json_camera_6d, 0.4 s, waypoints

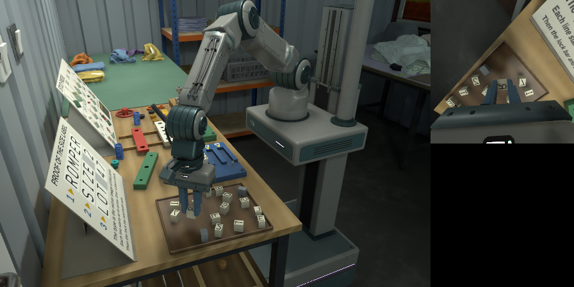R -58 156 799, 1 89 45, -94 -14 31, 21. Base. Camera 569, -1 -89 -46
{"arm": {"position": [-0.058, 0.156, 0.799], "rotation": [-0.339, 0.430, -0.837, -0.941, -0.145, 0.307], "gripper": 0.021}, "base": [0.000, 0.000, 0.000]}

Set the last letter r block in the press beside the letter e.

{"arm": {"position": [-0.047, 0.064, 0.862], "rotation": [-0.086, 0.451, -0.888, -0.996, -0.031, 0.080], "gripper": 0.000}, "base": [0.000, 0.000, 0.000]}
